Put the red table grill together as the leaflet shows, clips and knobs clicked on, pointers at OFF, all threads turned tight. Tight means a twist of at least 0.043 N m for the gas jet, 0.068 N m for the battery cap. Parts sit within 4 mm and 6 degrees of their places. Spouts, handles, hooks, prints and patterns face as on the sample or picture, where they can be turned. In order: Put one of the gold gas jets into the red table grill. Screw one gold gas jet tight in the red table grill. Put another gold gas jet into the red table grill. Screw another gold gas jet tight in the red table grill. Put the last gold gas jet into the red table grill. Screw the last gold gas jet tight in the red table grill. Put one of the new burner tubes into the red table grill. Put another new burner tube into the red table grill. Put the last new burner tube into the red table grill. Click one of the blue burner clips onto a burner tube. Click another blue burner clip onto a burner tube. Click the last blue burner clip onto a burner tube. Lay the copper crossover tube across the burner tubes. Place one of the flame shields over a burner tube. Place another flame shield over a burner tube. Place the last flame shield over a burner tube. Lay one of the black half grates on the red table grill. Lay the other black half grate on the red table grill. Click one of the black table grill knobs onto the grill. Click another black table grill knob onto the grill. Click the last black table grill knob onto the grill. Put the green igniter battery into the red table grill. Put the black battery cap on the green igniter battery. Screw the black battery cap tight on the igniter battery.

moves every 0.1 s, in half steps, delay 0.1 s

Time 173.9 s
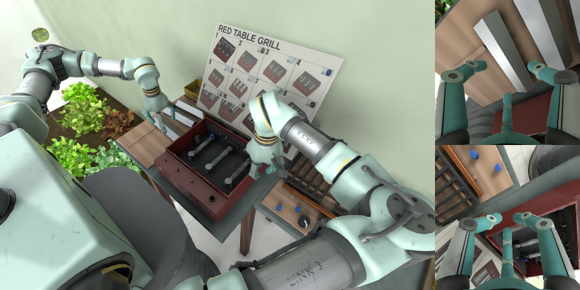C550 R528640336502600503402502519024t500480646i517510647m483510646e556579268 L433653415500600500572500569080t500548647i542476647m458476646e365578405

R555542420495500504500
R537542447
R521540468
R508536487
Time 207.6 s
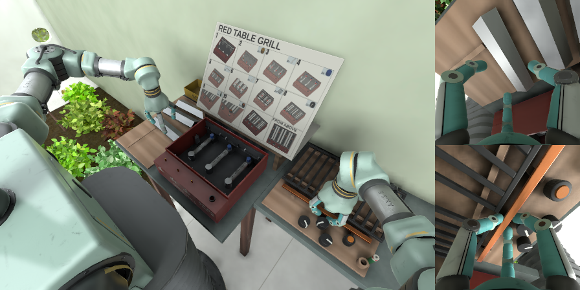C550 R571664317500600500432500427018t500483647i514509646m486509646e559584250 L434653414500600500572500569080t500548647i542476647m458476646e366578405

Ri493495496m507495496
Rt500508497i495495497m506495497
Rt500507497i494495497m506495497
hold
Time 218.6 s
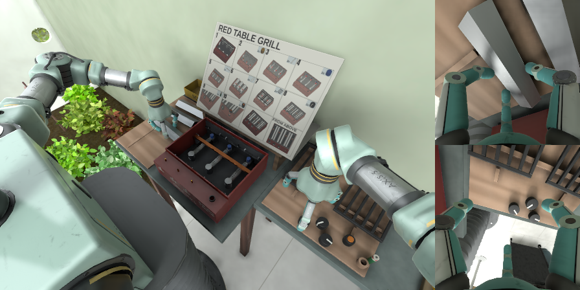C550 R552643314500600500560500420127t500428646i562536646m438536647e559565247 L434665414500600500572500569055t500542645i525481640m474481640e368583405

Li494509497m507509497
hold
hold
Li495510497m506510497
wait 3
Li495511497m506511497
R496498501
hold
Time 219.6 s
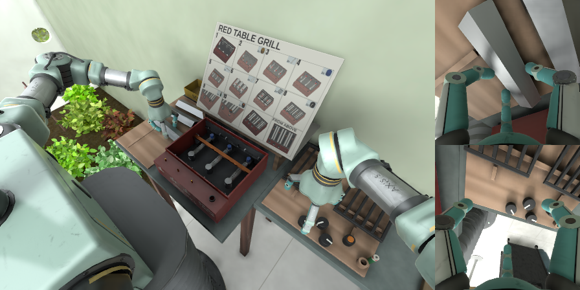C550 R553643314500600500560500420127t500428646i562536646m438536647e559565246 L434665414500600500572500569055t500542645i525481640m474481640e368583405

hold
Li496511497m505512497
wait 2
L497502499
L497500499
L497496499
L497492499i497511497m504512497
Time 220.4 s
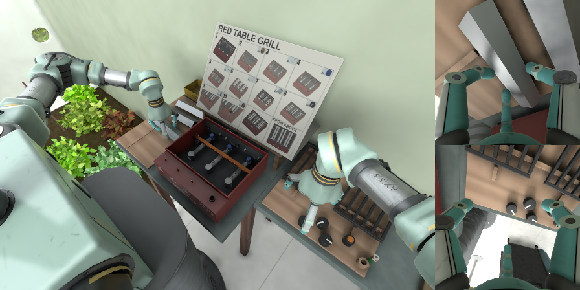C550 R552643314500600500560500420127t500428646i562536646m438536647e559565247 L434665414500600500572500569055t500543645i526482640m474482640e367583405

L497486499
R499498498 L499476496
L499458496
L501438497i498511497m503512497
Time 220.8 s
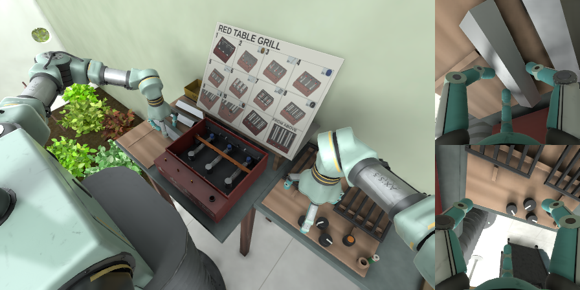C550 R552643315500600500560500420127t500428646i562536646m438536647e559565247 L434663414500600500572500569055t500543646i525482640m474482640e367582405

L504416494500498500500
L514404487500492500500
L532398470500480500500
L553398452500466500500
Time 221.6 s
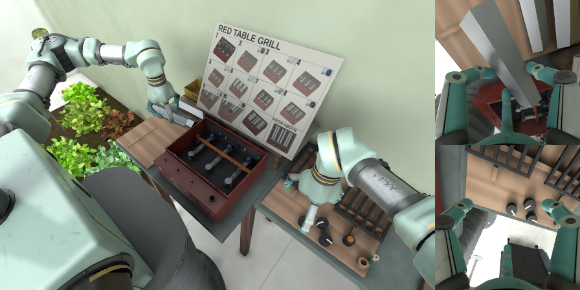C550 R552643315500600500560500420127t500428646i562536646m438536647e559565247 L449634401500600500545500589055t500544646i526483640m474483640e381569407

L609468399498428501500e630502498
L610478401498428501500
L610490401497428499500
L610496401497428499500
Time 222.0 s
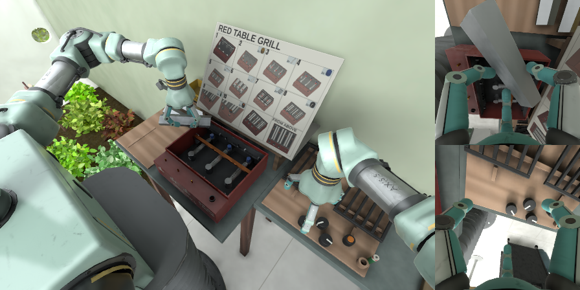C550 R552643315500600500560500420127t500428646i562536646m438536647e559566246 L469628384500600499504501600054t500544646i526483640m474483640e405570406

L608506402497428499500
L608512402497428499500
L606516402497430499500
L603520406497432499500
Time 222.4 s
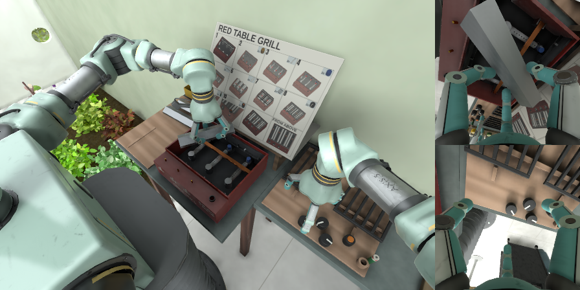C550 R553643314500600500560500420127t500428646i562536646m438536647e559566246 L492630365501600498456503590054t500544646i526483640m474483640e429575398

L590524417497440499500
L574526431498450501500
L548528454498466501500
L525528475497480499500
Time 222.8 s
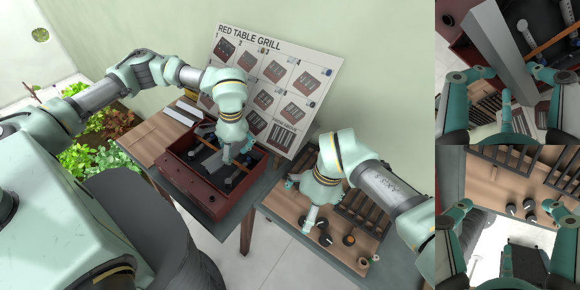C550 R553643314500600500560500420127t500428646i562536646m438536647e559566246 L507635351501600497429503571054t500544646i526483640m474483640e445581388

L509530490499490498500
L501528497
L498524501
L496518499
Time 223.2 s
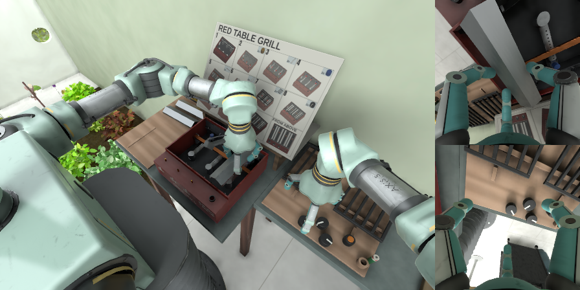C550 R552643315500600500560500420127t500428646i562536646m438536647e559566247 L508640350502600497426504567054t500544646i526483640m474483640e446586387

L496510499
hold
hold
hold
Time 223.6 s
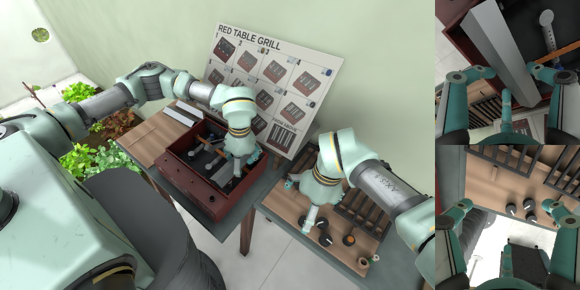C550 R553643314500600500560500420127t500428646i562536646m438536647e559566246 L508643350502600497426504568054t500544646i526483640m474483640e446587387

hold
hold
hold
L494496502
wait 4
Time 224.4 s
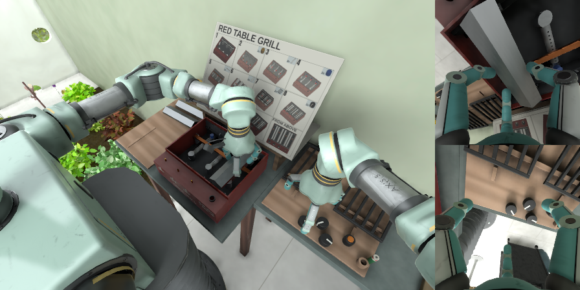C550 R553643314500600500560500420127t500428646i562536646m438536647e559566246 L508643351502600497426504568054t500544646i526483640m474483640e445587387

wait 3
L497500499
L499504498
L499508498497498499500
L497510499
L497510499
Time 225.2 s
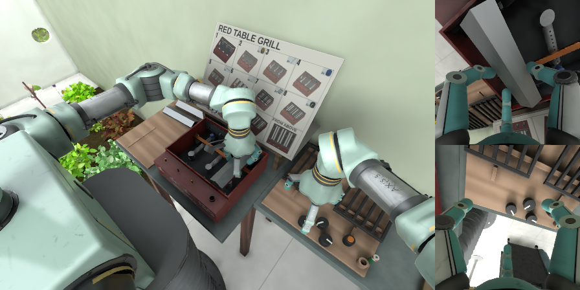C550 R553643314500600500560500420127t500428646i562536646m438536647e559566246 L508644350502600496426505567054t500544646i526483640m474483640e445588387

L497510499
L497510499
L496510499
L496510499
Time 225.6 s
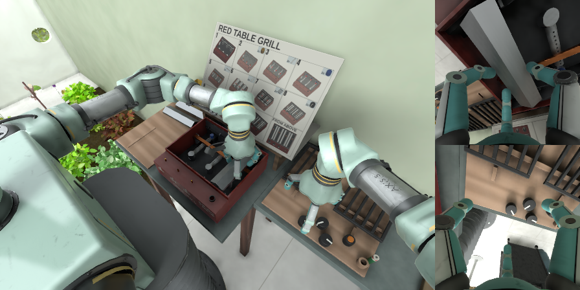C550 R553643314500600500560500420127t500428646i562536646m438536647e559566246 L508647350503600496426505567054t500544646i526483640m474483640e445590387

L496510499
L496510499
L496510499
L496510501
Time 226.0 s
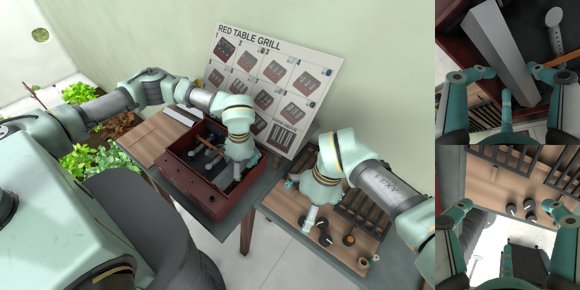C550 R553643314500600500560500420127t500428646i562536646m438536647e559566246 L508649350503600496426505567054t500544646i526483640m474483640e445592387

L498510501
L498508501
L497504499
L496502499
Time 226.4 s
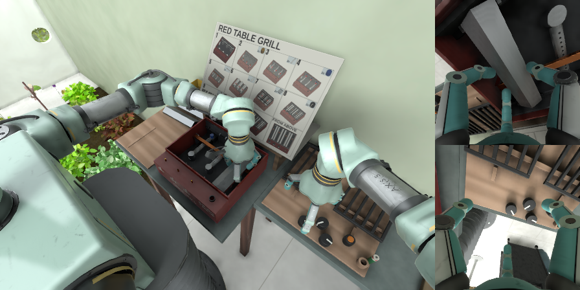C550 R553643314500600500560500420127t500428646i562536646m438536647e559566246 L508651350503600496426505567055t500544646i526483640m474483640e445593387

L497496499
hold
hold
hold
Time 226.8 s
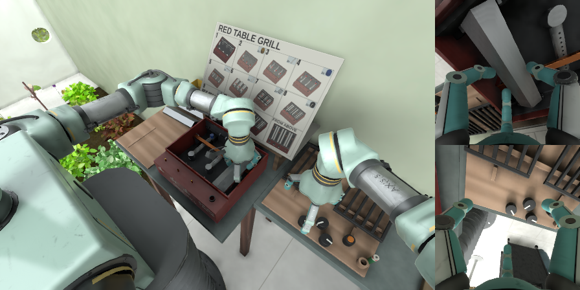C550 R553643314500600500560500420127t500428646i562536646m438536647e559566246 L508651350503600496426505567055t500544646i526483640m474483640e445593387

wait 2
L496498499t500485497i496506497m504507497
Lt500493499i499504499m501504499
Lt500501500i500500501m500500501
Lt500502501i502500503m499500503
Lt500503501i503499505m497499505
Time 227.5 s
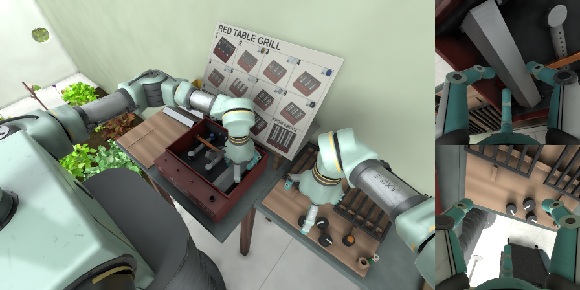C550 R553643314500600500560500420127t500428646i562536646m438536647e559566246 L508651350503600496426505567057t500546646i527482642m474482642e445593387

Lt500504501i503498505m496498505
hold
Lt500501500
Lt500498500i506498501m495498501
L496496499i508497500m493498500
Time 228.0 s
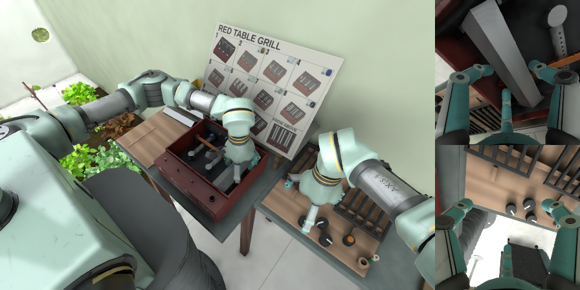C550 R553643314500600500560500420127t500428646i562536646m438536647e559566246 L508651350503600496426505567065t500549647i530480647m469480646e445593387

Lt500498500i508497500m492498500
L494494502i506498500m494498500
hold
L494494502m498499500
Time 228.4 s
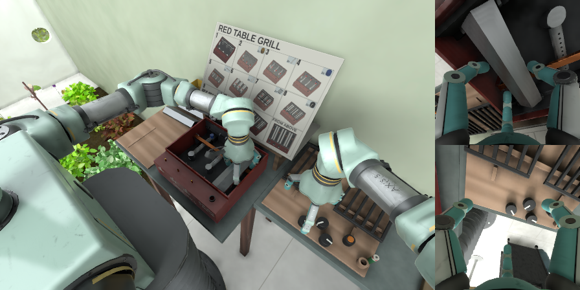C550 R553643314500600500560500420127t500428646i562536646m438536647e559566246 L508651351503600496426505567075t500547647i539478647m461477647e444592387

hold
hold
Lm499500500
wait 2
L496482501
L496468501
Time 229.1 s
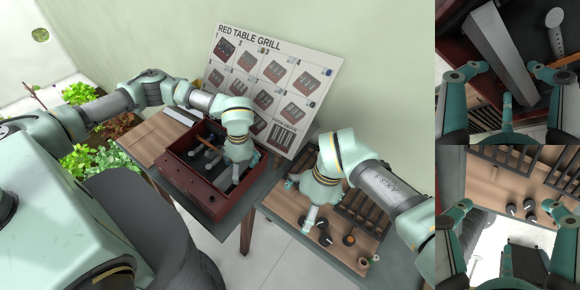C550 R553643314500600500560500420127t500428646i562536646m438536647e559566246 L508650351503600496426505567076t500547647i539477647m460477647e444592387

L498452501
L496446499t500501500i503498500m498499500
L492444503500502500500
L487448511502508499500
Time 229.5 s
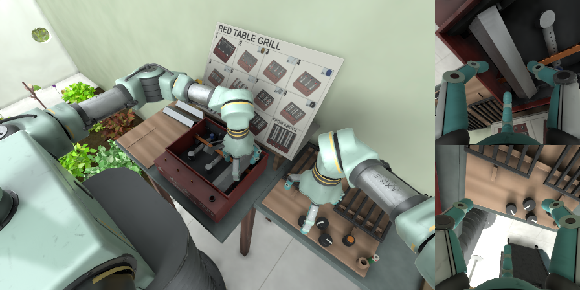C550 R553643314500600500560500420127t500428646i562536646m438536647e559566246 L508643351503600496426505567078t500547647i540477647m460477647e444586388

L473456532502516499500t500501500
L459462554502528499500
L440470579502540499500
L425476595502550499500
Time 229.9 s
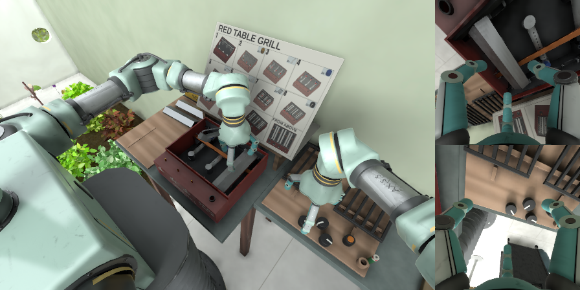C550 R553643314500600500560500420127t500428646i562536646m438536647e559566247 L503635357503600497434504575080t500548647i542476647m459476647e437580394

L416482607502554499500
L413486610502556499500
L415492609504558499500
L415496609504558501500
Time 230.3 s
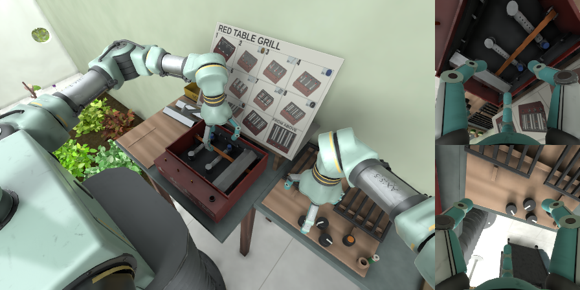C550 R552643315500600500560500420127t500428646i562536646m438536647e559566246 L489632376502600497463504593080t500548647i542476647m459476647e418575403

L415502609504558501500
L413508610503558501500
L413512610502558499500
L414518612502558499500
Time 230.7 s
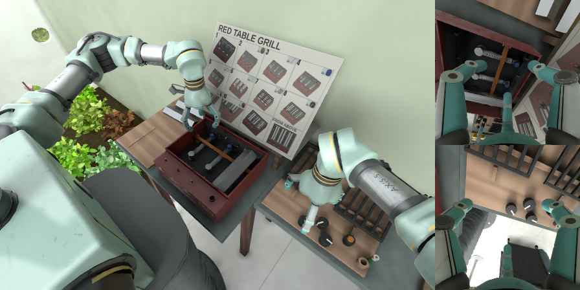C550 R552643314500600500560500420127t500428646i562536646m438536647e559566246 L474633396501600498498502600080t500548647i542476647m459476647e400572407

L415524611504558501500
L415530609504560501500
L417536609503558501500
L418540606503556501500
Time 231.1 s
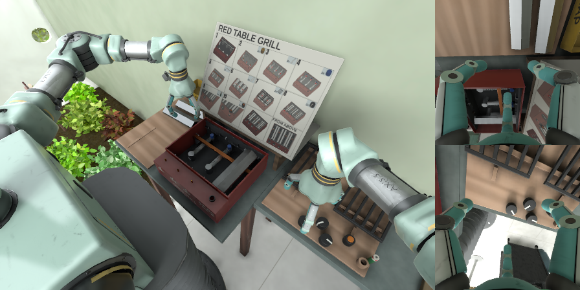C550 R552643315500600500560500420127t500428646i562536646m438536647e559566246 L457639419501600499537500593080t500548647i542476647m459476647e386572408

L428544592503550501500
L439546576503542501500
L460544550503528501500
L476542527502516499500
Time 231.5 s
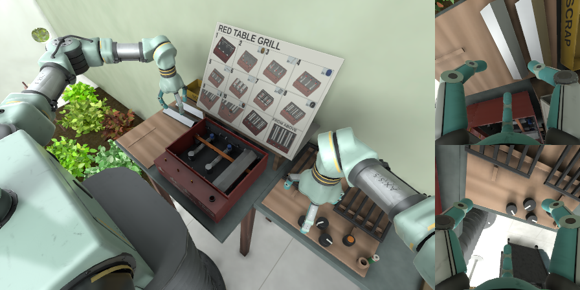C550 R552643315500600500560500420127t500428646i562536646m438536647e559566246 L446647432500600500559500581080t500548647i542476647m459476647e381575407

L491534510502508499500
L496524501
L499514498
hold
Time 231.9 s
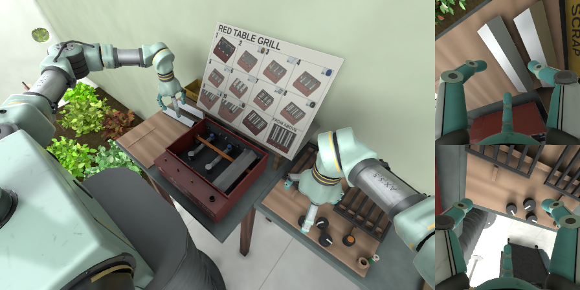C550 R552643315500600500560500420127t500428646i562536646m438536647e559566246 L444653435500600500563500578080t500548647i542476647m459476647e380578407

hold
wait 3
L501496496
hold
hold
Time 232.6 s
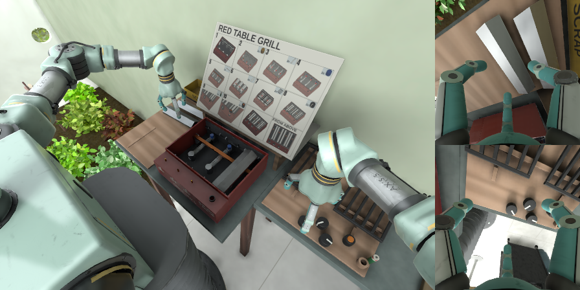C550 R552643315500600500560500420127t500428646i562536646m438536647e559566246 L444653435500600500563499578080t500548647i542476647m459476647e380578407

hold
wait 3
L499502498
L501508497
L501512497
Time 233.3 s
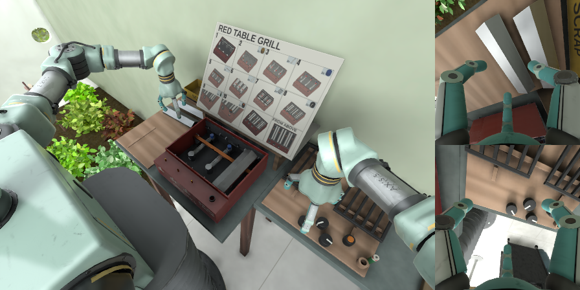C550 R552643315500600500560500420127t500428646i562536646m438536647e559566246 L445654435500600500563500578080t500548647i542476647m459476647e381579407

L499514498
L499518498
L499524498t500496500i496502500m504502500
L499532498t500497500
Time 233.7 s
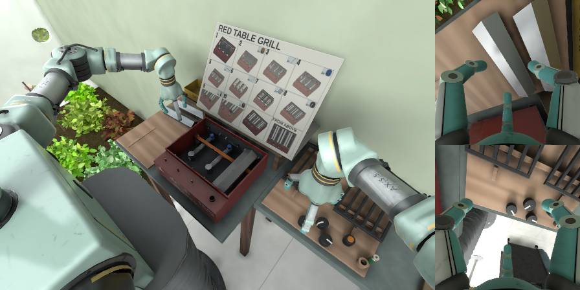C550 R552643315500600500560500420127t500428646i562536646m438536647e559566246 L445658435500600500563499578079t500547647i541476647m459477647e381581407

L499536498t500492499i490506499m510506499
L499530498t500498500i498501500m502501500
L499522498i501500500m499499500
L499514498t500502500
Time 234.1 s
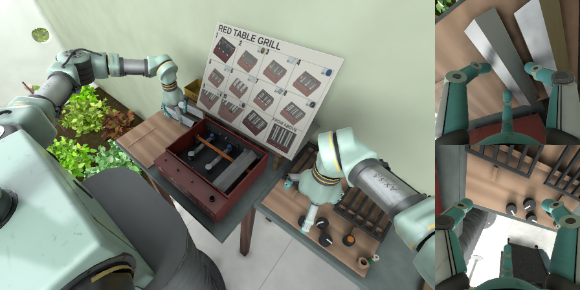C550 R552643315500600500560500420127t500428646i562536646m438536647e559566246 L445664435500600500563500578068t500543647i536479647m464479646e382584407

L497512499m497499500
L497508497
L497508497i501500500m499500500
hold
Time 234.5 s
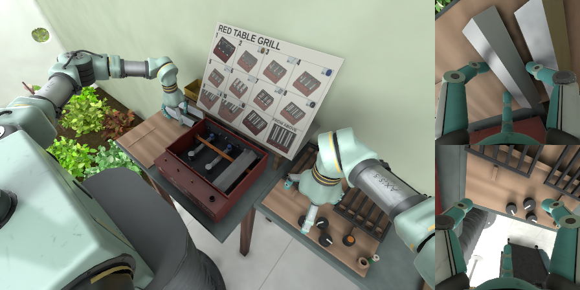C550 R552643314500600500560500420127t500428646i562536646m438536647e559566246 L445665435500600501563499578071t500544646i538478646m463478646e383585407

Li497502495m503502495
Li490506487m510506487
Li491505490m510506488
Lt500497500i499501502m501501502
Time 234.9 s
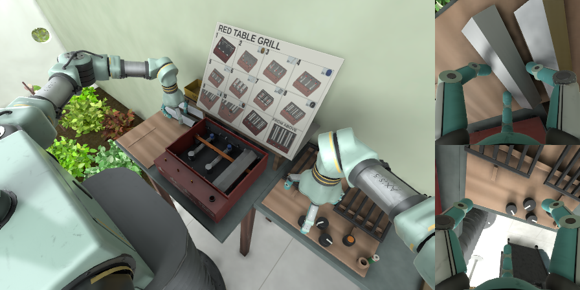C550 R552643314500600500560500420127t500428646i562536646m438536647e559566247 L445665435501600501563499578060t500544646i530482637m471482636e382585407

Lt500490498i497503505m502503505
Lt500485497i491507501m508506502
Lt500484497i488508498m512508498
Lt500485496i488509496m511509496
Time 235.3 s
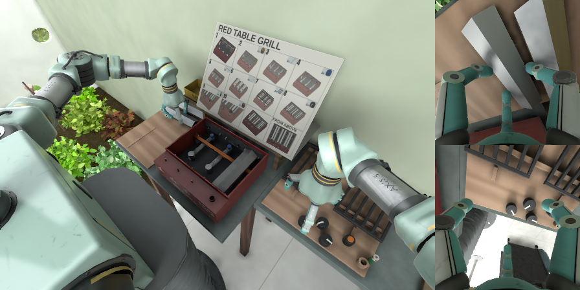C550 R552643315500600500560500420127t500428646i562536646m438536647e559566247 L445665435501600501563499578057t500543646i529481641m472481641e382585407

Li490509496
Lm507509497
Lt500485496i493509497
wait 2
L497502499i494510497m506510497
L497500499
L495496498
L491492499
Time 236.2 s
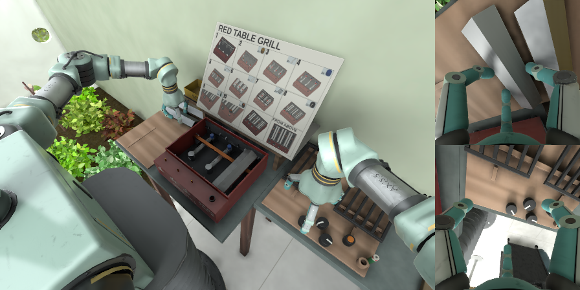C550 R552643315500600500560500420127t500428646i562536646m438536647e559566247 L445665435500600500563499578055t500543645i526482641m474482640e382585407

L482486502i495511497m505511497
L472478505
L467464507
L468450507
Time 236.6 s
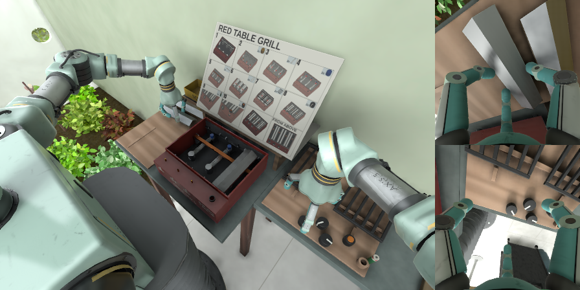C550 R552643315500600500560500420127t500428646i562536646m438536647e559566246 L441662436500600500563500578054t500543645i525482640m475482640e379583407

L477436500500504500500
L487428486500510500500i497511497m503511497
L501422460500524500500
L517418431500538500500
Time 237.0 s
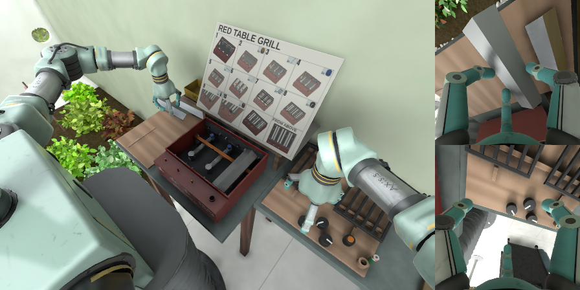C550 R552643315500600500560500420127t500428646i562536646m438536647e559566246 L438649433501600500570499572054t500544645i526482640m475482640e374577407

L537420403500556500500
L554426385500570500500i498511497m502511497
L569436375498578501500
L579448374498582501500
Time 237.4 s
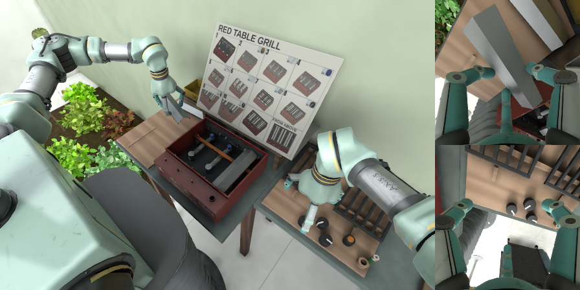C550 R552643315500600500560500420127t500428646i562536646m438536647e559566246 L447638416501600500591499542054t500544645i526483640m475483640e377570407

L585462378498582501500
L588472381500582500500m501511497
L591482382500582500500
L593490384499582498500
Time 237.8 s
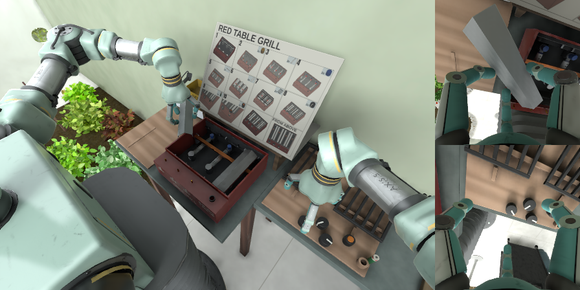C550 R552643315500600500560500420127t500428646i562536646m438536647e559566247 L463633394500600500600500492054t500544645i526483640m475483640e394565407

L595500387499580498500i499511498m500511498
L592506392499578498500
L582512406498570501500
L569516424498556501500
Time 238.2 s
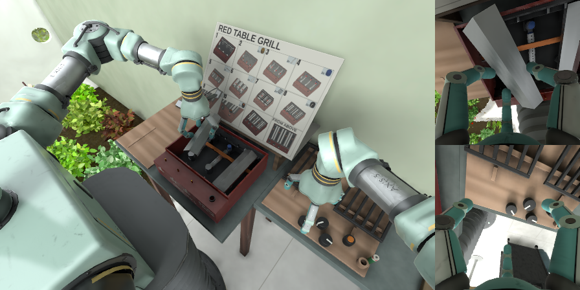C550 R553643314500600500560500420127t500428646i562536646m438536647e559566246 L479634375500600500585500447054t500544645i525483640m475483640e415564403

L546520450499538498500
L526524470499522498500
L508524487499510498500
L499526496
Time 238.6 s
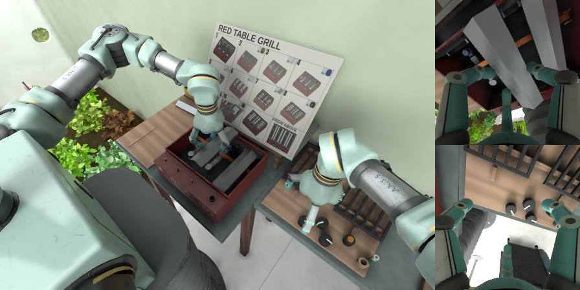C550 R553643314500600500560500420127t500428646i562536646m438536647e559566246 L486638368500600499573500432054t500544645i525483640m475483640e424566400

L496522501
L496518501
hold
L497502499
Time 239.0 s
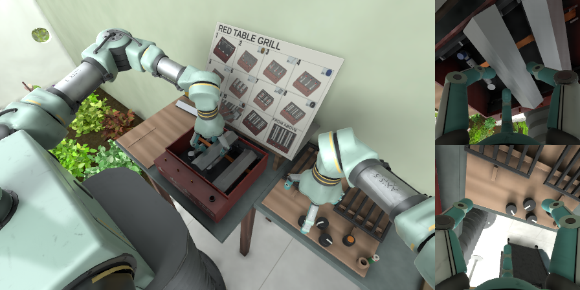C550 R553643314500600500560500420127t500428646i562536646m438536647e559566246 L486642369500600499573499432054t500544645i525483640m475483640e424569400

hold
hold
hold
hold
L496496501
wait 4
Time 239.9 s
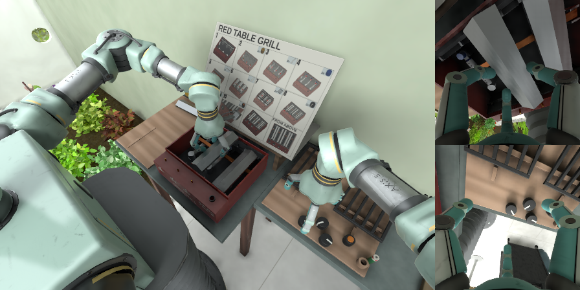C550 R553643314500600500560500420127t500428646i562536646m438536647e559566246 L486642369500600499573499432054t500544645i525483640m475483640e424569400

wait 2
L496500499502500499500
L494504500504502501500
L492506501505502502500
L494508500
L496508499
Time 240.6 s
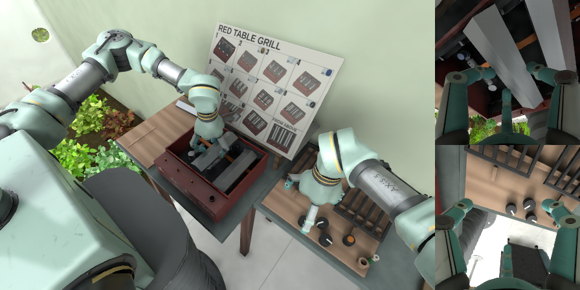C550 R553643314500600500560500420127t500428646i562536646m438536647e559566246 L486644369499600502573502431054t500544645i525483640m475483640e425569400

L496510499
L497510499
L497510499
L497508499
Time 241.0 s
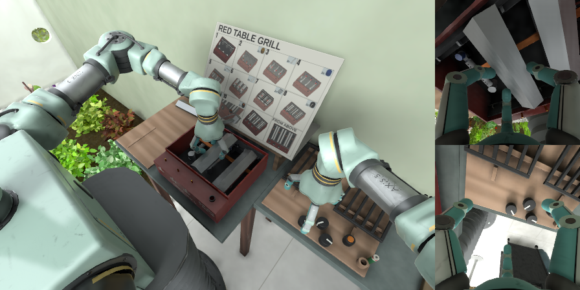C550 R553643314500600500560500420127t500428646i562536646m438536647e559566246 L486646369499600502573502431054t500544645i525483640m475483640e425570400

L496508499
L496510499
L497510499
L497510499
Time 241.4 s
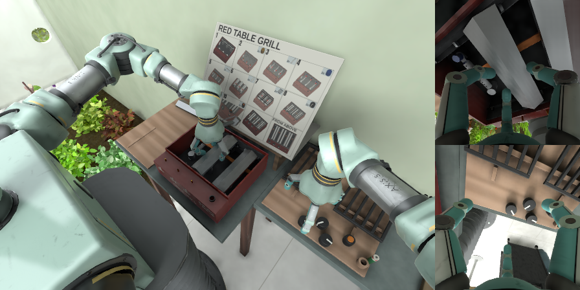C550 R553643314500600500560500420127t500428646i562536646m438536647e559566246 L485648369499600502573502431054t500544645i525483640m475483640e425572400

L498508501
L498508501
L498508501
L497506499
